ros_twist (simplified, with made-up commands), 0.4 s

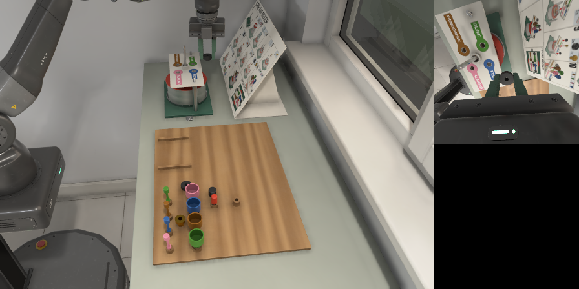R 650 338 198, 0 -1 -100, 99 -15 0, 28. Base. Camera 542 -761 773, 10 74 -66, 99 -12 0

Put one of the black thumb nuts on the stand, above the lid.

twist: {linear: {x: -0.076, y: 0.244, z: 0.019}, angular: {x: 0.00, y: 0.01, z: 1.20}}
gripper: {position: 0.000}
cmd_vel: {linear: {x: 0.000, y: 0.000}, angular: {z: 0.000}}
